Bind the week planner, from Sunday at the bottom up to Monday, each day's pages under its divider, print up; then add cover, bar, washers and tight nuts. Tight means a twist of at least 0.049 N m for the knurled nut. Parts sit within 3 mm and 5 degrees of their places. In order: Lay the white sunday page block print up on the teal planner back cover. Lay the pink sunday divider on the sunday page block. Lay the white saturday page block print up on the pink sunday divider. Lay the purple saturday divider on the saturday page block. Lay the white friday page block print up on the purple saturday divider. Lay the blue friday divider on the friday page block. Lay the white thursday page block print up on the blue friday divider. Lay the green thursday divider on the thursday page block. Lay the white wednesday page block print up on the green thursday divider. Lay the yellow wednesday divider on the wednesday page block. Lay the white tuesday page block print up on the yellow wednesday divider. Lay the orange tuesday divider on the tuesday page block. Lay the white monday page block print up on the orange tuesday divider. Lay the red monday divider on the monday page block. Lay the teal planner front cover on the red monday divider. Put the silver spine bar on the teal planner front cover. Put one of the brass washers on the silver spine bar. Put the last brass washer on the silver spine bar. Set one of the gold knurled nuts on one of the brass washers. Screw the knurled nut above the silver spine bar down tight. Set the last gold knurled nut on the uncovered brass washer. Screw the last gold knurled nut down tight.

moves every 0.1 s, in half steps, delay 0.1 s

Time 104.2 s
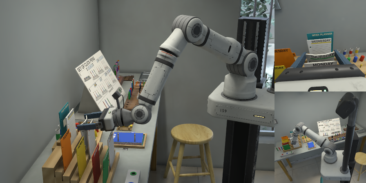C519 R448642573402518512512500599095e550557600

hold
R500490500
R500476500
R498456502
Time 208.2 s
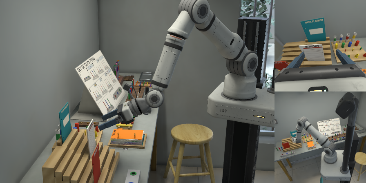C519 R466646579408540499503508600110e557540609

R497492460511512530500
R499494469508512525500
R499494480506508517500
R499496488504506509500
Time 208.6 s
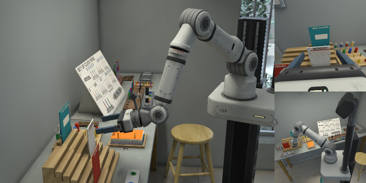C519 R465645572403521510511501599110e557550597

R501498494
R500498498500500502500
hold
hold
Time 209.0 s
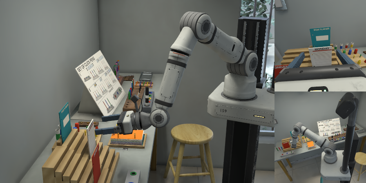C519 R465644570402517512512500599110e557553595

R498508500
R498518500
R494536501
R490548502
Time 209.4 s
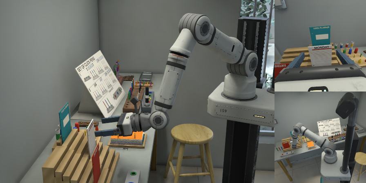C519 R465647571402518512512500599110e556555595

R488554501
R484552502
R476536503
R470518505
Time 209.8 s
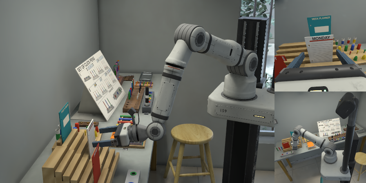C519 R461658571402517512512500599110e552564593

R474508504
R480504503
R490502500
hold
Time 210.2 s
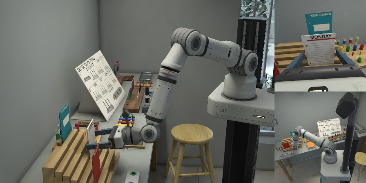C519 R456660572402517512512500599110e549568594

hold
R500500500500500500484
hold
hold
R500498502
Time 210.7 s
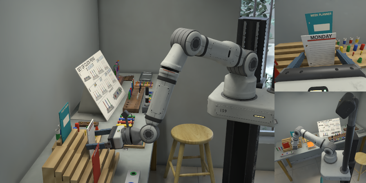C519 R456660571402517512512500599105e549568594

hold
hold
hold
hold
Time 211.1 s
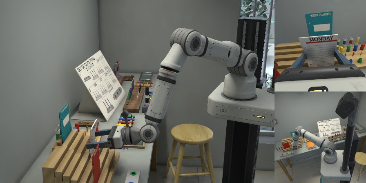C519 R456660572402517512512500599095e549568594

hold
R500490500
R502476500
R508456500
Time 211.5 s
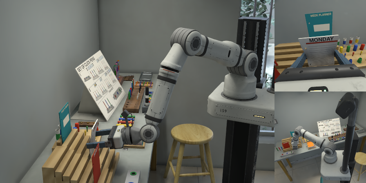C519 R456660572402518512512500599095e549568594

R518444500500500498500
R531448509498496490500
R537462520496492482500
R531486536494490475500
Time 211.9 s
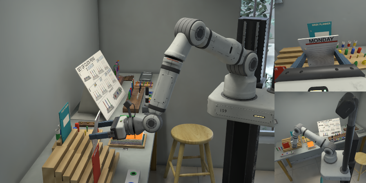C519 R460650572403521511511501599095e553557596

R519510545493490469500
R514524550490490465500
R514524552490492463500
R516524552490492463500
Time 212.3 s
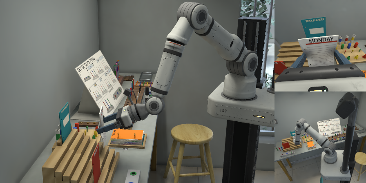C519 R465650581409541502504505600095e555544606

R516524554490494463500
R517524556490496463500
R517522556492496463500
R517522558492496463500
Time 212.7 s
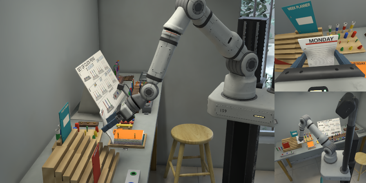C519 R468655592423564494502512599095e555537618

R518524560492498463500
R520524559493500463500
R520522559495500462500
R522522559495500462500
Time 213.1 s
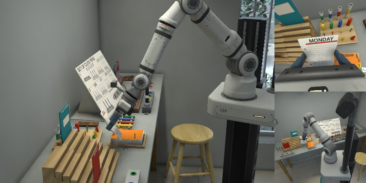C519 R472660605444582488504517598095e553534629

R522522561497500462500
R522524561501500461500
R522522561504500462500
R524520558504500462500
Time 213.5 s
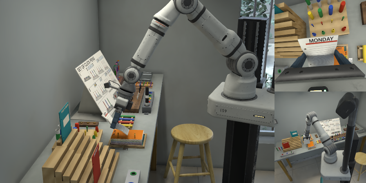C519 R477665618469594486509517598095e549535638

R524520558506498462500
R523520556508498463500
R522520552510500465500
R519516545511500469500
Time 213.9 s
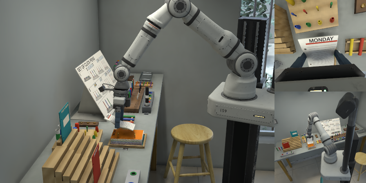C519 R482670630496599490511510599095e544540644

R517512537510500473500
R512508526508500480500
R506504517504500489500
R504502507
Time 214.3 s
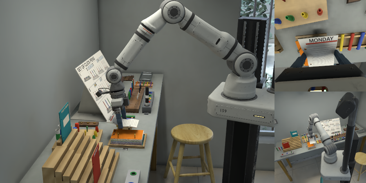C519 R485672638516599497513501599095e539546646

hold
R500500500502498500500
hold
R500500498500500500500
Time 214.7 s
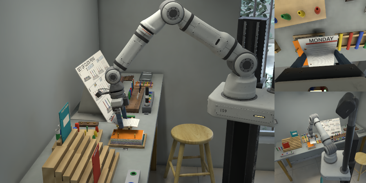C519 R486673639518598498512500599095e538546646

hold
hold
R503500493
R508502482500500498500
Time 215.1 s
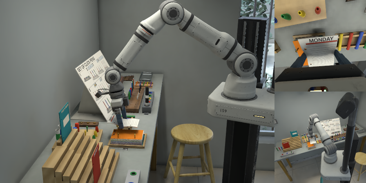C519 R486673639518598498512500599095e538547646

R514504464499500496500
R518506453499500494500
R518506453499498494500
R515506460499498494500
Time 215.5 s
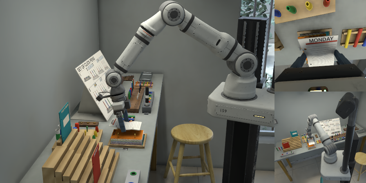C519 R489674631521598497512500599095e538547643

R511510475
R506512488
R502514498
R500514500
